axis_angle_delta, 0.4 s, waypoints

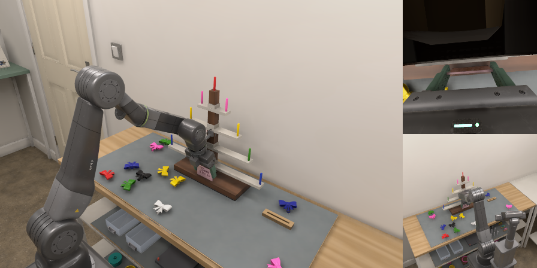R 623 -102 68, 34 -1 -94, 0 -100 1, 80. Base. Camera -160 -703 773, 69 55 -48, 63 -78 2

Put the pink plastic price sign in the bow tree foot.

position: 0.0 -0.1 -0.9; rotation: 0.94 0.29 0.19 0.2; gripper: 7.3
base: 0.0 0.0 0.0
